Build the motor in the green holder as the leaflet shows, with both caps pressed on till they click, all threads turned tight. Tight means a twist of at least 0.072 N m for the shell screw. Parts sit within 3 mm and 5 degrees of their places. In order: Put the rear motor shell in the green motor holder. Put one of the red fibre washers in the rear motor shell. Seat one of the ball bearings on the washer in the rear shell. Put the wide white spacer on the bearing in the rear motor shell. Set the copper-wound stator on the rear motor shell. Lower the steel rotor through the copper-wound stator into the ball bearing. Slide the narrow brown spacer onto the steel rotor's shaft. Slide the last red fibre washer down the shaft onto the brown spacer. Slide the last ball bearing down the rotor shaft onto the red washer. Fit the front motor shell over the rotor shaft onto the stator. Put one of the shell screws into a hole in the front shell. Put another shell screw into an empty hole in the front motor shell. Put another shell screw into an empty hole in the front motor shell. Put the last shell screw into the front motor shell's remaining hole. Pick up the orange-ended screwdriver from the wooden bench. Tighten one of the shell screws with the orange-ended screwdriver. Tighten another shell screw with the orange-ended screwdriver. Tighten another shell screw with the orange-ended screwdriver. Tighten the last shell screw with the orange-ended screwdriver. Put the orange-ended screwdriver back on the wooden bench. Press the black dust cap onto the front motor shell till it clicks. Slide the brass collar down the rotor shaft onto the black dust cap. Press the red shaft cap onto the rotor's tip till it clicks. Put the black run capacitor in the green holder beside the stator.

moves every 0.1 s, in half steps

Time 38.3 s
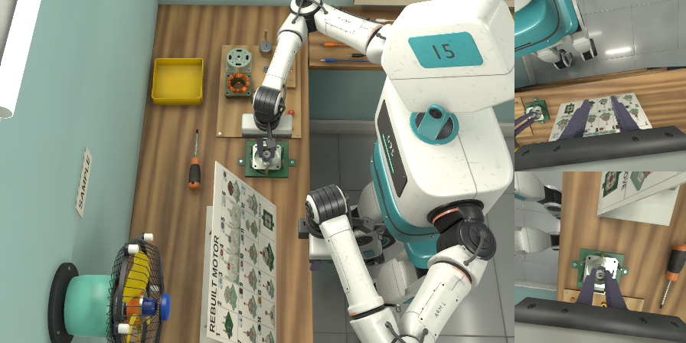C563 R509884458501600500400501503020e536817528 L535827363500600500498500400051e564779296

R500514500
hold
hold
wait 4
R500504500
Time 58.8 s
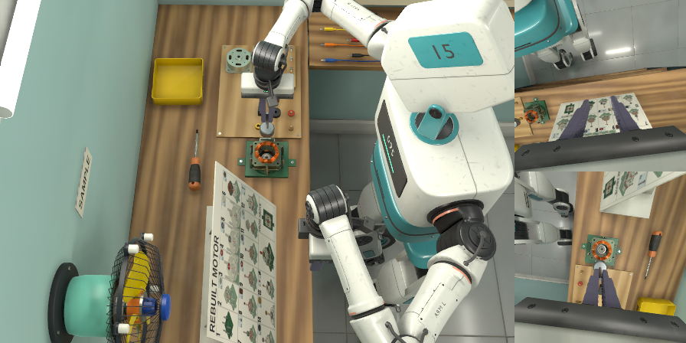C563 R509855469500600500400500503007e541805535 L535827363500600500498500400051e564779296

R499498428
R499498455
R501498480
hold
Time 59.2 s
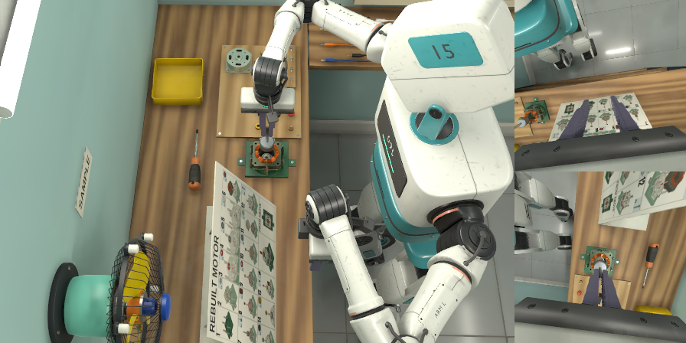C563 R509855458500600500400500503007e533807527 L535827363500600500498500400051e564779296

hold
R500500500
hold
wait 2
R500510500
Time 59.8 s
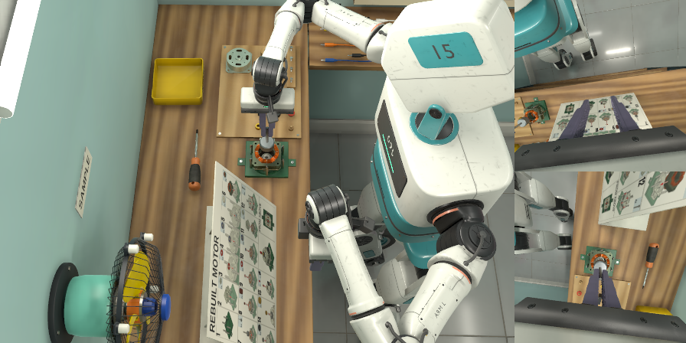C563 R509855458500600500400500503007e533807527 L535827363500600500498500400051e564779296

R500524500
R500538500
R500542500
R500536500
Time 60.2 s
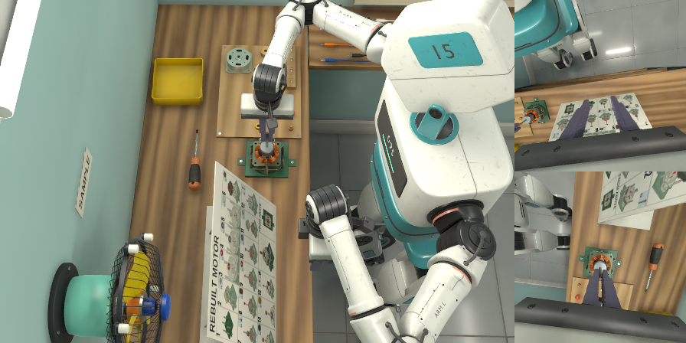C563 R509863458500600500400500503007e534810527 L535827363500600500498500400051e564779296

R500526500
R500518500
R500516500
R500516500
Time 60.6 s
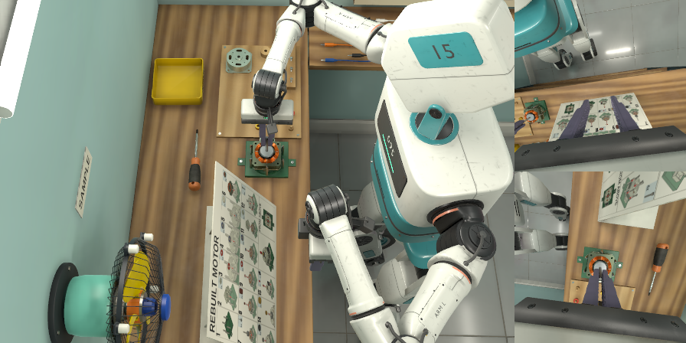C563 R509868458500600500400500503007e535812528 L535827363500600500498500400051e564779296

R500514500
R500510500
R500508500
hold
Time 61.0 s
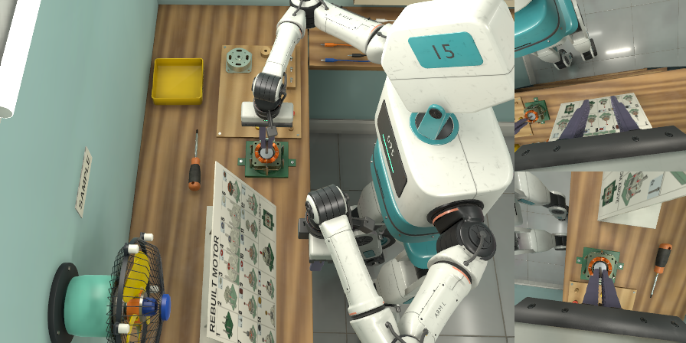C563 R509871458500600500400500503007e535813528 L535827363500600500498500400051e564779296

hold
hold
R500500500500500500511
hold
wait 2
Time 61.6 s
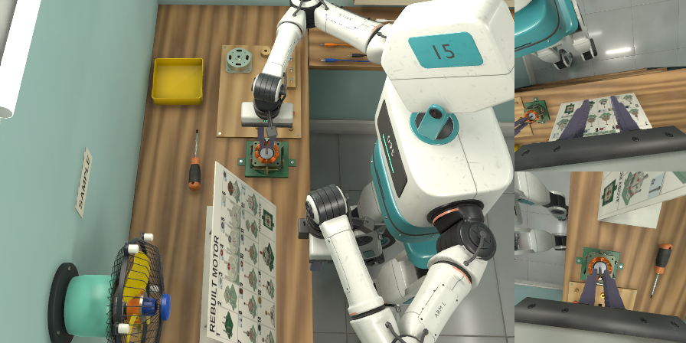C563 R509871458500600500400500503018e535813528 L535827363500600500498500400051e564779296

hold
hold
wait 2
R500488500
R500474500
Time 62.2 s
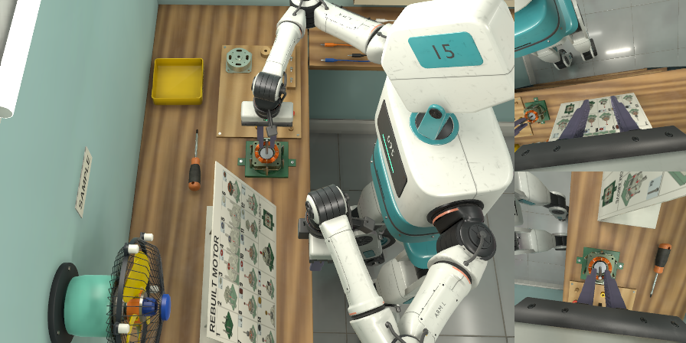C563 R509869458500600500400500503018e535813528 L535827363500600500498500400051e564779296

R502456501
R502446507500500500508e496470502
R504460530
R508484555
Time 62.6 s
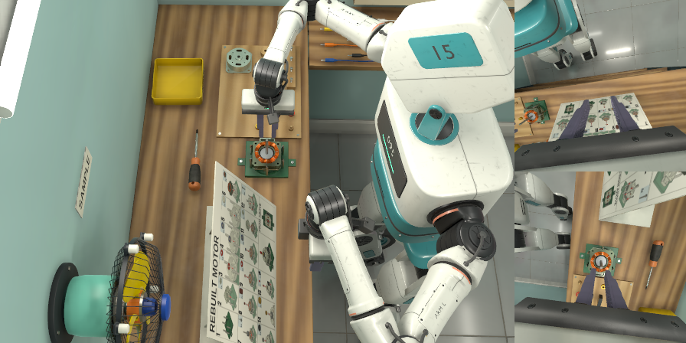C563 R510860462500600500400500503026e536808530 L535827362500600500498500400051e564779296

R513516577
R514540591
R514552597
R516556595
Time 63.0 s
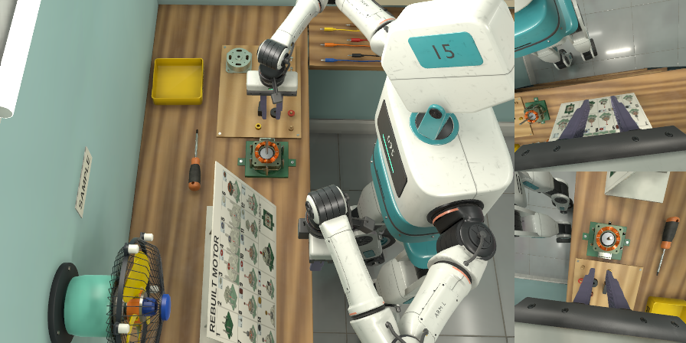C563 R513869482500600499400500503026e552806543 L535827363500600500498500400051e564779296

R516558595
R516556595
R515554592
R513552586
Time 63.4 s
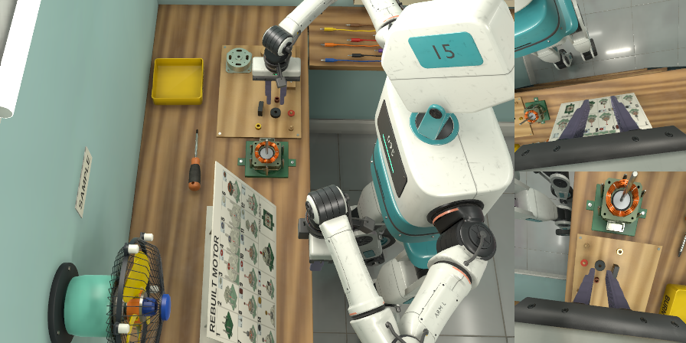C563 R516881502500600499400500503026e570801551 L535827363500600500498500400051e564779296

R510538564
R506524542
R503510521
hold
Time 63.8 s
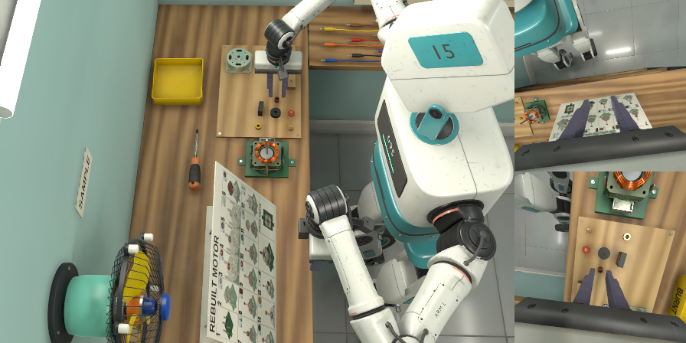C563 R517886510500600499400500503026e576798553 L535827363500600500498500400051e564779296

R500500500
hold
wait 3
R500508500
R500516500
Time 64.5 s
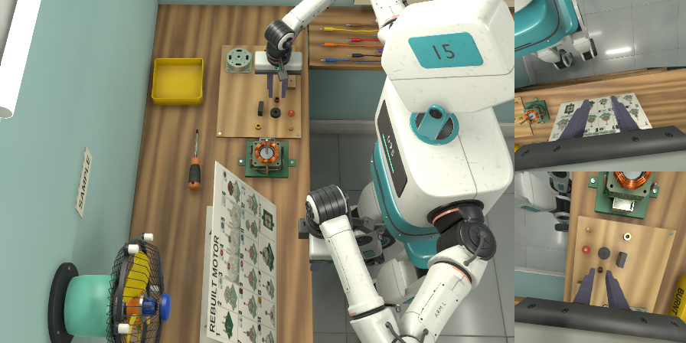C563 R517887510500600500400500503026e576799553 L535827362500600500498500400051e564779296

R501522498
R500524497
R500520500
R499514502
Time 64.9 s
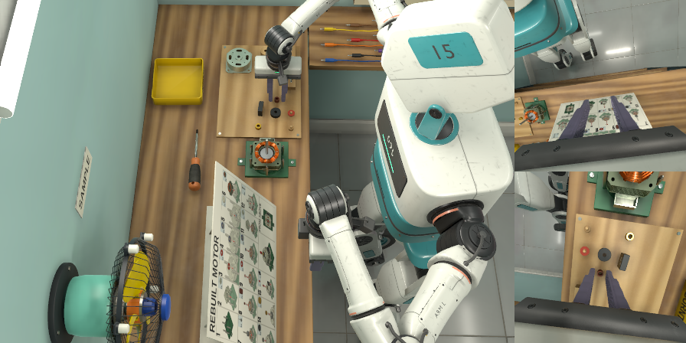C563 R517891510500600500400500503026e575800552 L535827363500600500498500400051e564779296

hold
hold
hold
R500500500501500498480
hold
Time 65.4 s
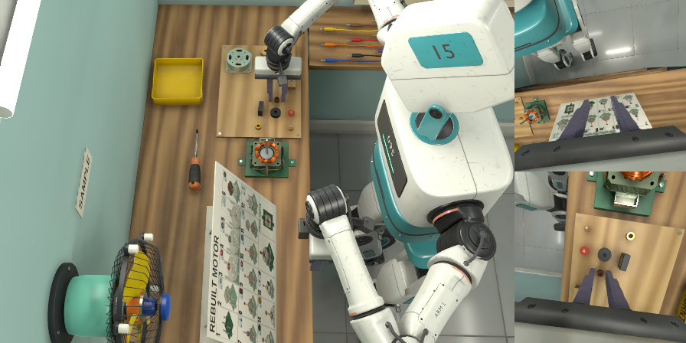C563 R517892510501600500400501503026e574800552 L535827363500600500498500400051e564779296

hold
hold
hold
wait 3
R501490498
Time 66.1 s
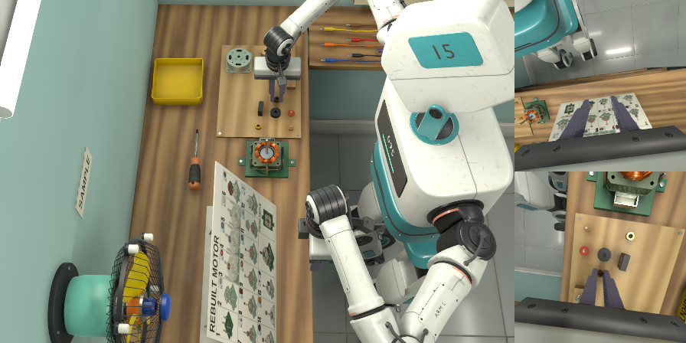C563 R517892510501600500400501503014e574800552 L535827363500600500498500400051e564779296

R501478498
R498462493
R496448483
R494446461
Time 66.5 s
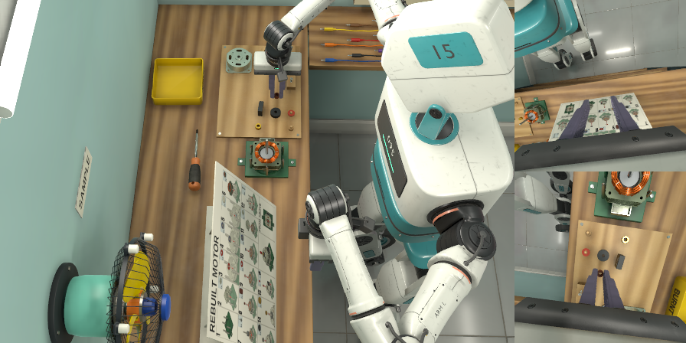C563 R516883507500600500400500503014e575799552 L535827363500600500498500400051e564779296

R490448438
R487450426
R487452417500500500500
R487452414e427518471
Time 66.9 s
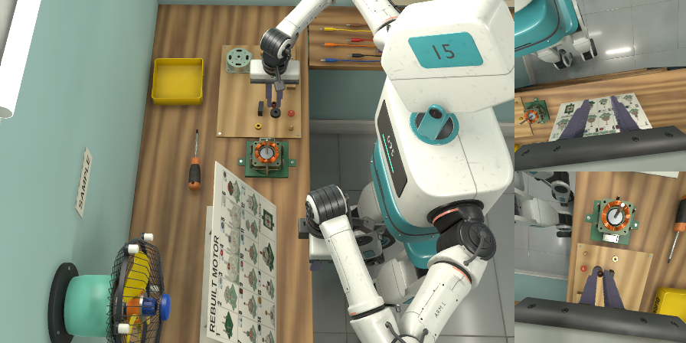C563 R514872491500600500400500503014e564804549 L535827363500600500498500400051e564779296

R485452413
R485452413
R487456414
R487462417
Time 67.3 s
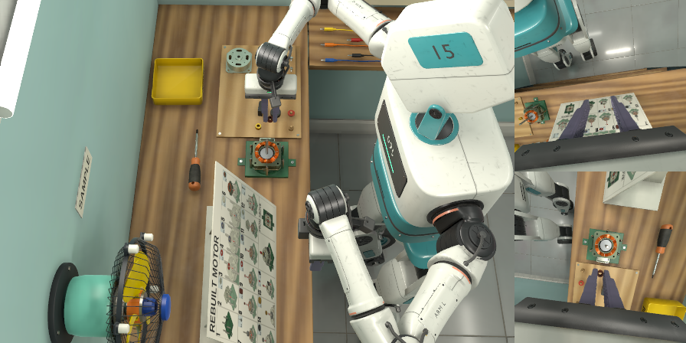C563 R511861472500600501400500503014e546807539 L535827363500600500498500400051e564779296

R487468420
R490480438
R493490459
R497498482
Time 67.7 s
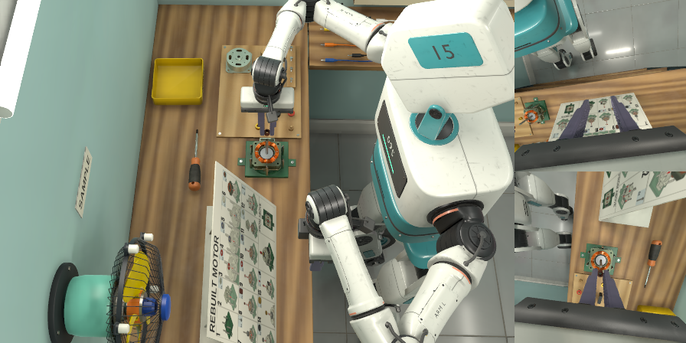C563 R509858460501600500400501503014e534808529 L535827362500600500498500400051e564779296

hold
hold
R500500500
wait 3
R498506493
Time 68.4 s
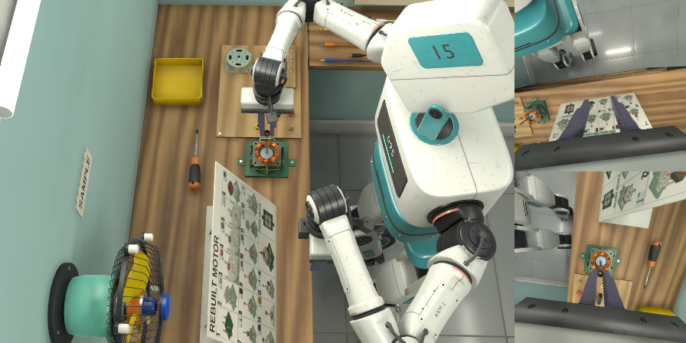C563 R509858460500600500400500503014e534808528 L535827363500600500498500400051e564779296

R498514487
R499520489
R500522494
R500526497
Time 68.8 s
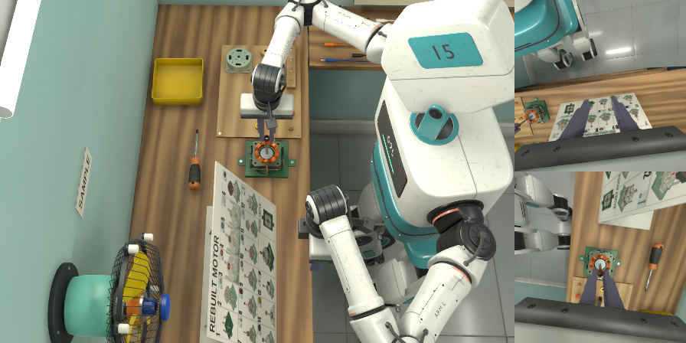C563 R509861458501600500400501503014e533810527 L535827362500600500498500400051e564779296

R500532500
R502542501
R500550500
R500556500
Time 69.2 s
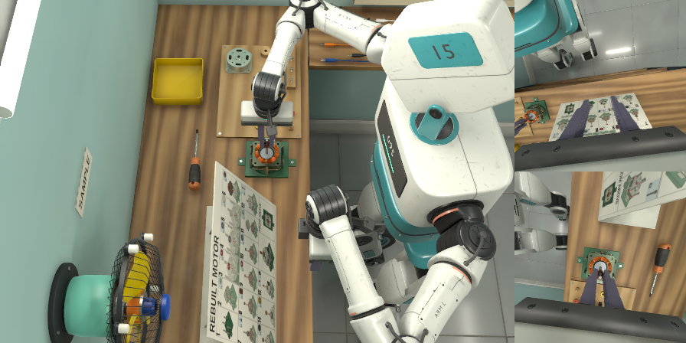C563 R509870458501600500400501503014e534813527 L535827363500600500498500400051e564779296

R500552500
R500538500
R500522500
R500510500
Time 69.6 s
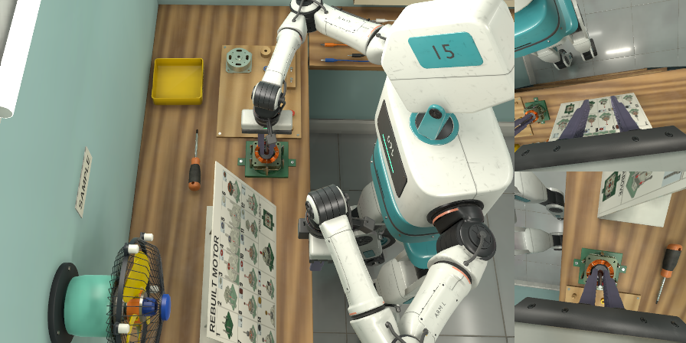C563 R509879458500600500400500503014e536817528 L535827363500600500498500400051e564779296

hold
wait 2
R500500500500500500510
R500500500500500500506
hold
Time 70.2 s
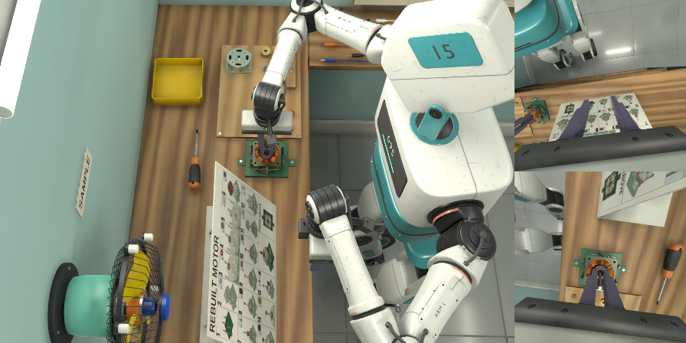C563 R509880458500600500400500503021e536817528 L535827363500600500498500400051e564779296

hold
hold
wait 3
R500488500
R500474500
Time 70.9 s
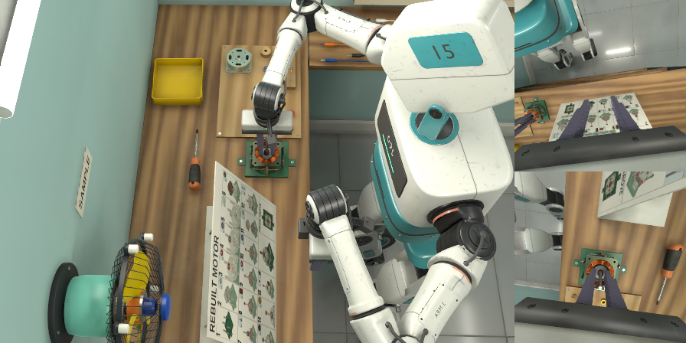C563 R509879458500600500400500503020e536816528 L535827363500600500498500400051e564779296

R500454500
R500440503e493470502
R505436510
R510442522500500500510
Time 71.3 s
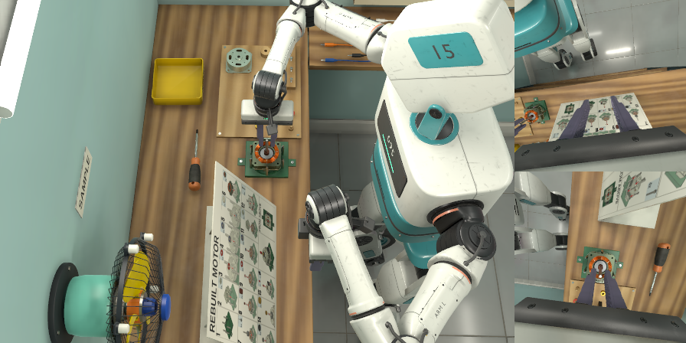C563 R509868458500600500400500503020e535811528 L535826362500600500498500400051e564779296

R523468546
R532498570
R539530581
R539550581
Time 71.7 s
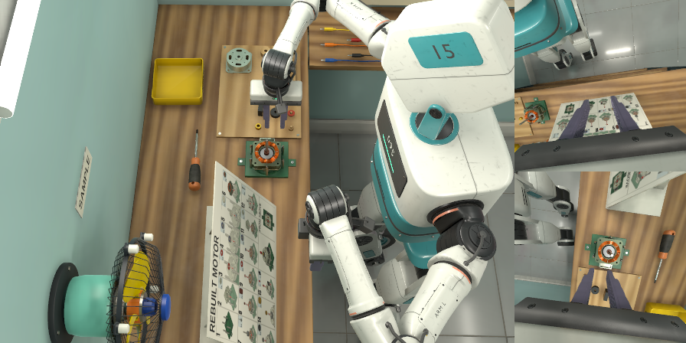C563 R515865472500600500400500503030e547808540 L535827363500600500498500400051e564779296

R537562580
R537566580
R537566577
R534560571
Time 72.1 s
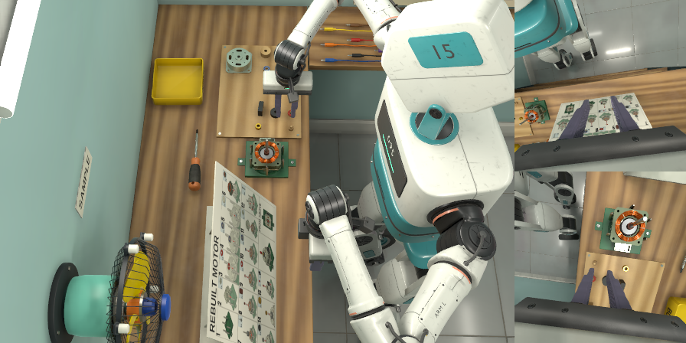C563 R524879489500600500400500503030e567803550 L535827363500600500498500400051e564779296

R522544554
R514528533
R508514515
R503504505
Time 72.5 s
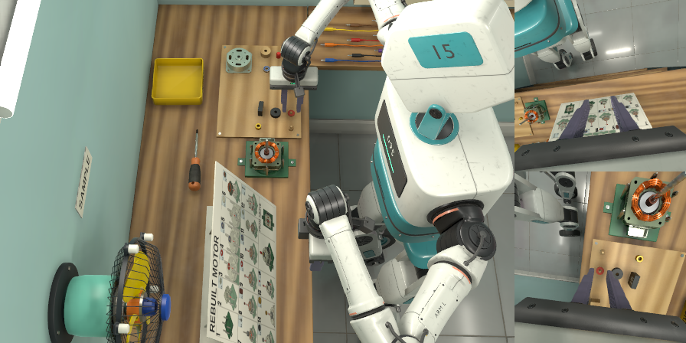C563 R527886498500600500400500503030e575799552 L535827362500600500498500400051e564779296

hold
hold
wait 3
R498514499
R498528499
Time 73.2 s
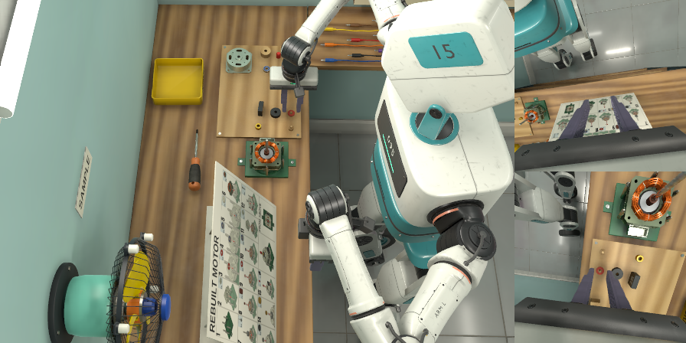C563 R527887498500600500400500503030e575800552 L535827362500600500498500400051e564779296

R500530500
R502524501
R502514501
hold
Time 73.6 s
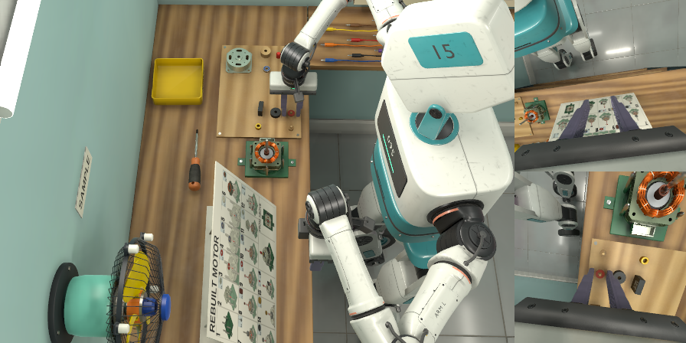C563 R527893498500600500400500503030e573801552 L535827363500600500498500400051e564779296

hold
hold
R500500500500500500480
hold
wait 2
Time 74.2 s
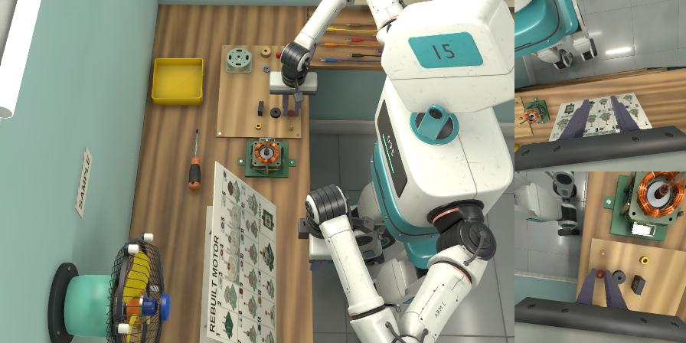C563 R527893498500600500400500503021e573801552 L535827363500600500498500400051e564779296

hold
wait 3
R500490500
R500476497
R497458495
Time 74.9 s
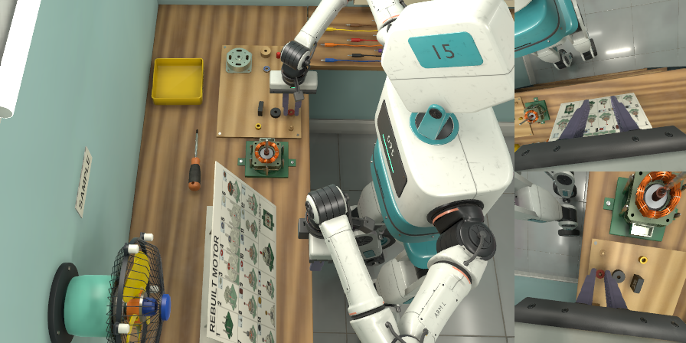C563 R527890498500600500400500503021e574800552 L535827363500600500498500400051e564779296

R493446486
R483440467
R472442447
R465444433
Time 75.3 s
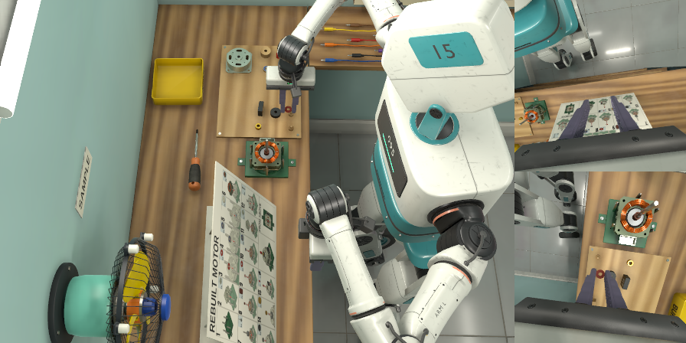C563 R524878491500600500400500503021e568802550 L535826363500600500498500400051e564779296

R463444426e412526464
R460444424
R460448424
R462456422
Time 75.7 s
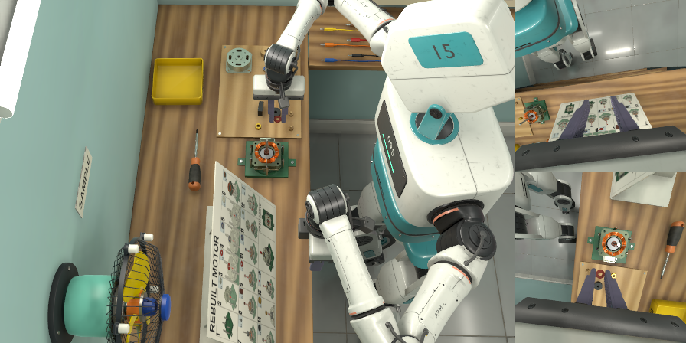C563 R515866474501600500400501503021e549808541 L535827362500600500498500400051e564779296

R463464426
R472480444
R480492465
R490498484
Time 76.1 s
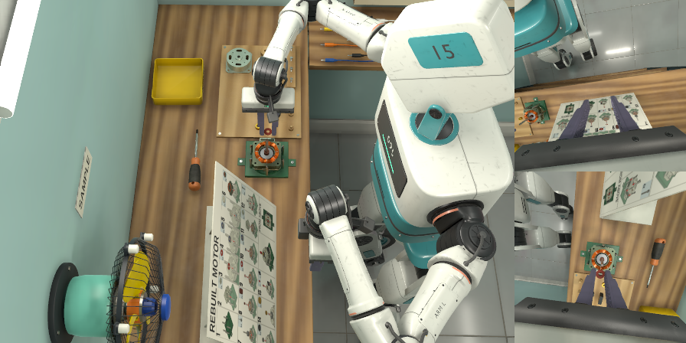C563 R510861462501600501400501503021e536809530 L535827362500600500498500400051e564779296

hold
hold
hold
hold
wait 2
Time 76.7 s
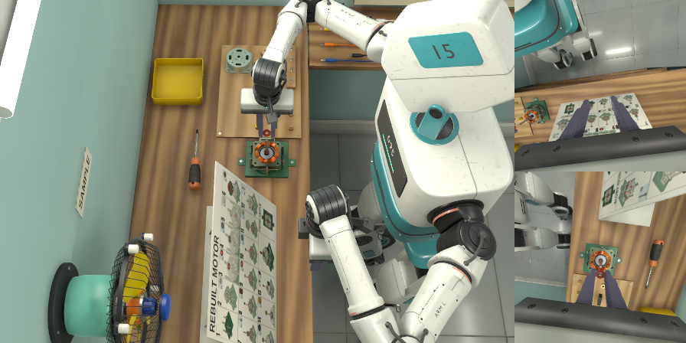C563 R509860461500600500400500503021e535809529 L535827363500600500498500400051e564779296

R501504490
R500510482
R500516484
R499522492
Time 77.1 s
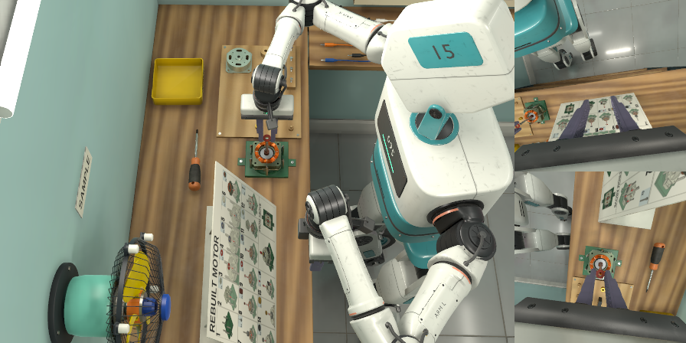C563 R509863458500600500400500503021e534810527 L535827362500600500498500400051e564779296

R498522496
R500524497
R501534498
R500544500
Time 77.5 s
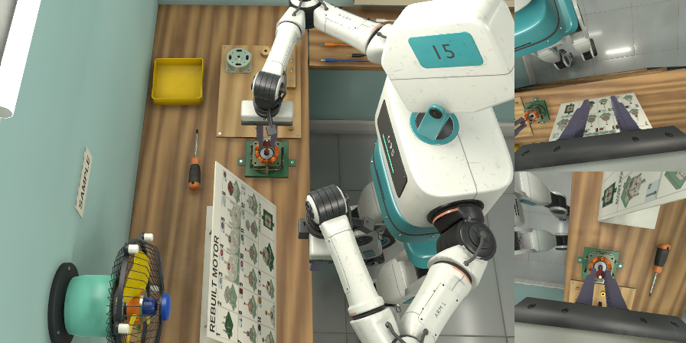C563 R509870458501600500400500502021e534813527 L535827362500600500498500400051e564779296

R499548502
R502548501
R500536500
R500520500
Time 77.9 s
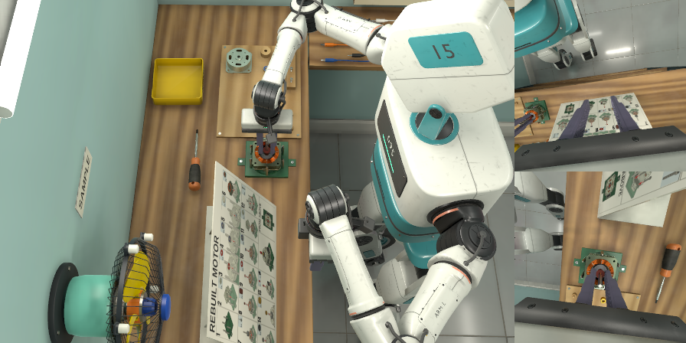C563 R509879458500600500400500503021e536817528 L535827363500600500498500400051e564779296

R500508500
hold
hold
R500500500500500500510
R500500500500500500507
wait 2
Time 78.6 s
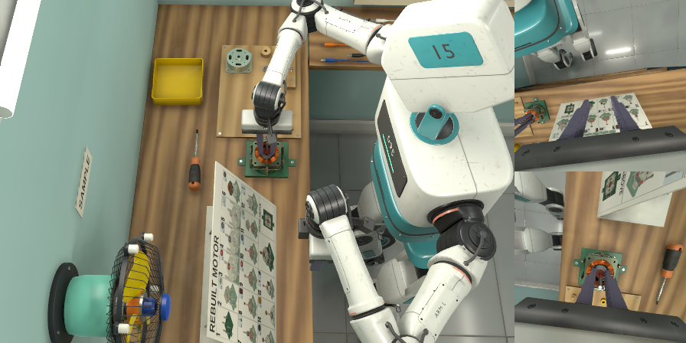C563 R509879458500600500400500503028e536817528 L535827363500600500498500400051e564779296

hold
hold
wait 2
R500490500
R500476500
